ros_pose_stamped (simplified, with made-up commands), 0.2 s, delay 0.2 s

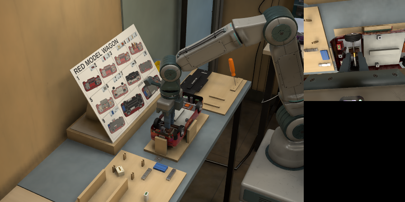R 455 201 107, 1 0 -100, 1 -100 0, 18. Camera -48 1219 983, 40 -72 -57, -88 -48 -2
pose: {position: {x: 0.4549, y: 0.2009, z: 0.1069}, orientation: {x: -1.000, y: -0.005, z: -0.006, w: 0.000}}
gripper: {position: 0.0182}

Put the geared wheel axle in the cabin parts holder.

pose: {position: {x: 0.4555, y: 0.2015, z: 0.0978}, orientation: {x: -1.000, y: -0.005, z: -0.007, w: 0.000}}
